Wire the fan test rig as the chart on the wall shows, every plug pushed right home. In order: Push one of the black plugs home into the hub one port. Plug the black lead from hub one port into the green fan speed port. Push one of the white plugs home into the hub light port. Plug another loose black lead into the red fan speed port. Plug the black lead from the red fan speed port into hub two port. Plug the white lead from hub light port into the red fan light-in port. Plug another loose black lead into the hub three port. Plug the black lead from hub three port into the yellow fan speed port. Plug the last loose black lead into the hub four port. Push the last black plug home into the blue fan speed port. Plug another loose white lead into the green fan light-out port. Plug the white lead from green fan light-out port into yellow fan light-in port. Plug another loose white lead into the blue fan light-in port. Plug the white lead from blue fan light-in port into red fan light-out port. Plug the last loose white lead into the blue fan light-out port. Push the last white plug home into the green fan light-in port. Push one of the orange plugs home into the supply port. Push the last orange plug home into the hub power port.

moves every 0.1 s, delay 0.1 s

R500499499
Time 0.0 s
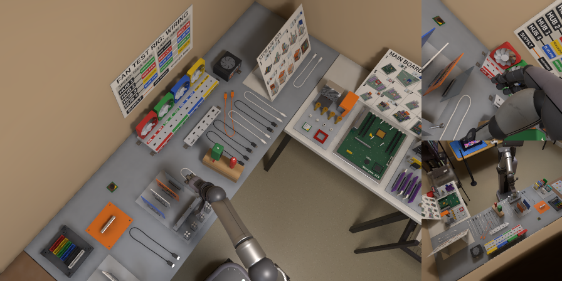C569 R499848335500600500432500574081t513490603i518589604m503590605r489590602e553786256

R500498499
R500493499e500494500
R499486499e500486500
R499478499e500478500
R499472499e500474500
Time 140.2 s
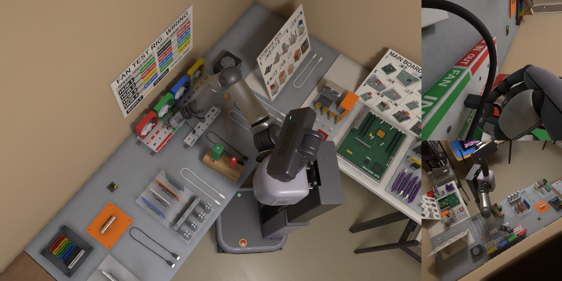C569 R467900430449581530440493420000t514531589i516546590m505538553r492535548e531798435

R501499500t501495502i499507502m500499508r500498506
R501494500t501494502i499508502r500498506
R501493500t501494502i499509503m500500504r500500504
R500494500501500500500t501495502i499506502r500500502
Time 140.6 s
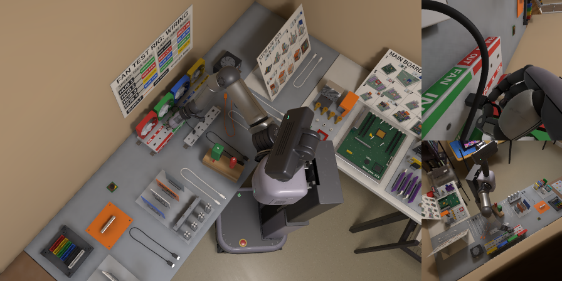C569 R467899430454582534440499420003t514528589i515550590m505537560r492533553e530795433

Rt500497501i500501501
Ri500499500
hold
hold
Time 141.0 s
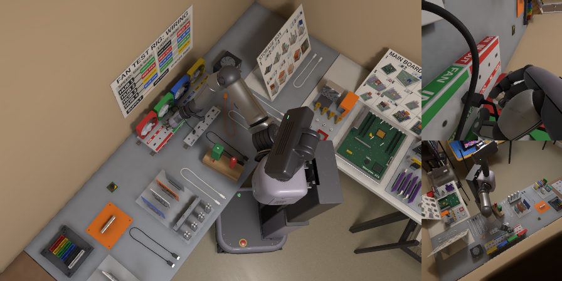C569 R467898430454582535440500420009t515523591i515554592m505537562r492534555e530794433

R504491496t499500500i500499500
R508481493499499499500t500501500e511483501
R511466490497498495500e517470499
R511456491494498491500t500502499e516459490
R508450494492497487500t499502499e500450469
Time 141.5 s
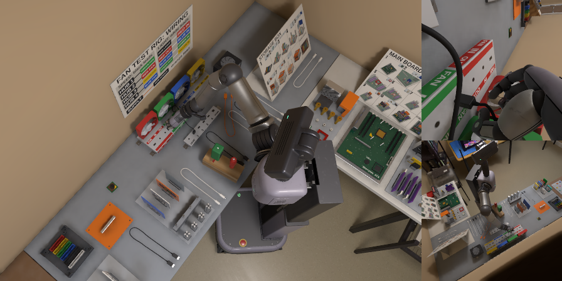C569 R469893429455583533441500419009t515524591i515554592m505537562r492534555e533789433

R505449497491497484500e484450448
R502453499491497482500e476459442
R501460499492497482500
R501472499494498486500
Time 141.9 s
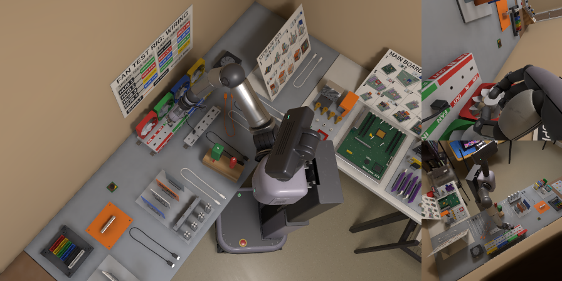C569 R471877427467591523444500417007t514525591i515554592m505537562r492534555e530773420

R501485499496499492500
hold
R501498499
hold
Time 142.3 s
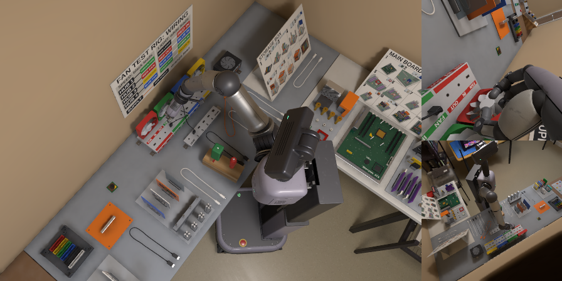C569 R471870427478596517446502416007t514526590i515554592m505537562r492534555e526769411

hold
B500501498
B502503488
B504507472
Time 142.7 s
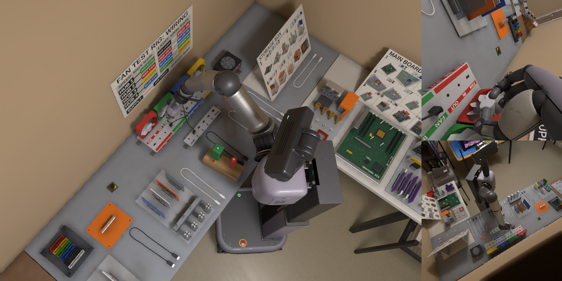C569 R472870427478596516445502416007t514526590i515554592m505537562r492534555e526769411

B507511456
B509514443
B511516436
B511517434
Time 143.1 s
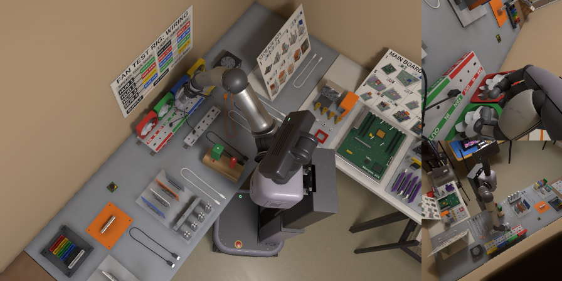C569 R482870438480596519434502425007t514526590i515554592m505537562r492534555e533769414

B511516437
B509513446
B506510459
B503506476
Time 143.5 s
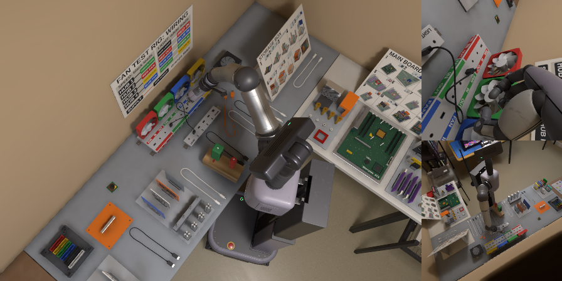C569 R497870448484596523422502438007t514526590i515554592m505537562r492534555e543769416

hold
hold
hold
hold
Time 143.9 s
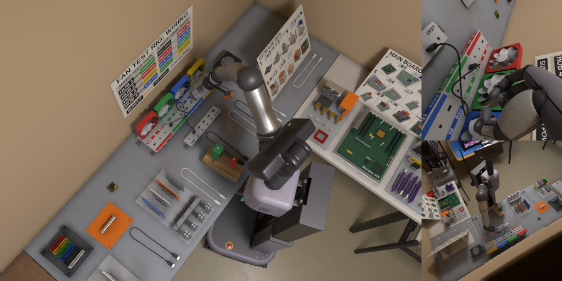C569 R500870450485596523420502440007t514526590i515554592m505537562r492534555e546769416

hold
R510501495498499498500
R522503492495499495500
R537506487491498492500
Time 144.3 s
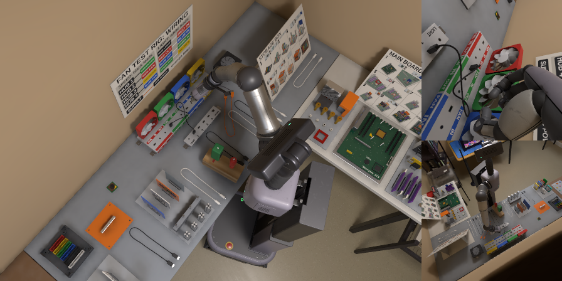C569 R501871449486596522421502439007t514526590i515554592m505537562r492534555e546769416

R549508484489497489500t501499500
R558510480487497487500e502501502
R564512478485496485500i500501500e501503504
R567512477484496484500e500507506
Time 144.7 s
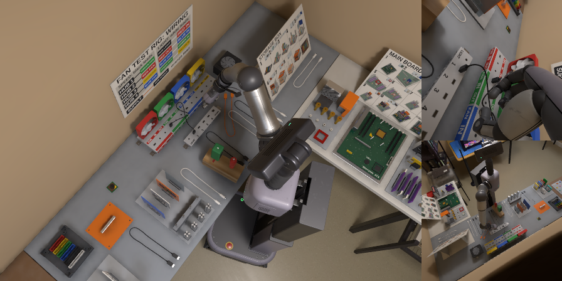C569 R517874443497600509423503437008t515525590i515554592m505537562r492534555e546768416

R568513477484496483500e497510508
R568513477485496483500e496513509
R568513476485497483500e495516511
R568513476485497482500e495520513
